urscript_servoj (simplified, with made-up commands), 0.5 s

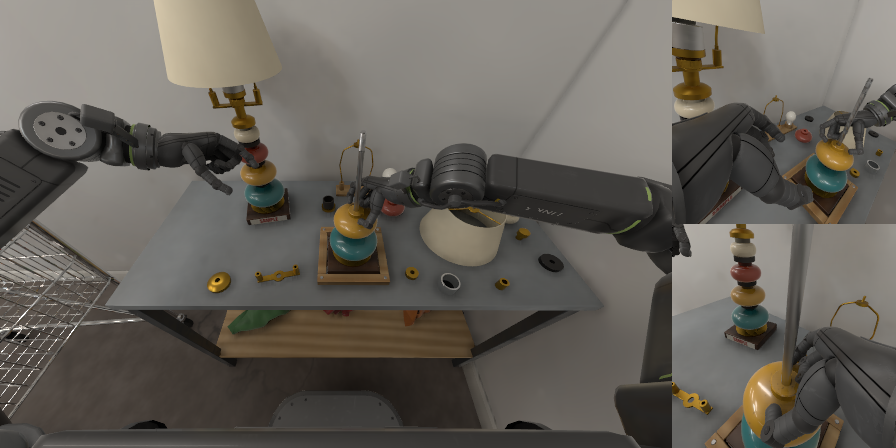R joints 93 54 -90 126 -106 44 -104, 453 -33 152, -17 57 -80, 96 29 1, 32, tips 12 8 91, 13 69 92, 6 37 57, -8 34 51, -18 33 46. L joints 61 71 -43 115 121 -55 29, 449 164 249, -27 -75 -61, -91 40 -8, 39, tips 13 -4 105, 12 -74 105, 6 -36 62, -8 -34 55, -18 -33 50. Torso joints 548. Base. Head 0 48. Camera 132 1 476, 67 0 -74, 0 -100 0
right: servoj([1.6229, 0.9375, -1.5631, 2.1987, -1.8514, 0.7641, -1.8191])
right: rq_move(153)
right: set_thumb([0.012, 0.008, 0.091])
right: set_index([0.013, 0.069, 0.092])
right: set_middle([0.006, 0.037, 0.057])
right: set_ring([-0.008, 0.034, 0.051])
right: set_little([-0.018, 0.033, 0.046])
left: servoj([1.0733, 1.2349, -0.7428, 2.0081, 2.1147, -0.9586, 0.5092])
left: rq_move(132)
left: set_thumb([0.013, -0.004, 0.105])
left: set_index([0.012, -0.074, 0.105])
left: set_middle([0.006, -0.036, 0.062])
left: set_ring([-0.008, -0.034, 0.055])
left: set_little([-0.018, -0.033, 0.050])
set_torso([0.548])
set_base([0.000, 0.000, 0.0000])
set_head([0.0009, 0.8361])

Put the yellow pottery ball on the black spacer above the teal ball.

right: servoj([1.6251, 0.9402, -1.5619, 2.1981, -1.8446, 0.7646, -1.8242])
right: rq_move(160)
right: set_thumb([0.013, 0.010, 0.091])
right: set_index([0.013, 0.068, 0.091])
right: set_middle([0.005, 0.037, 0.063])
right: set_ring([-0.008, 0.034, 0.055])
right: set_little([-0.018, 0.033, 0.050])
left: servoj([1.0735, 1.2341, -0.7431, 2.0068, 2.1146, -0.9592, 0.5088])
left: rq_move(131)
left: set_thumb([0.013, -0.003, 0.105])
left: set_middle([0.006, -0.037, 0.061])
set_base([0.000, 0.000, -0.0003])
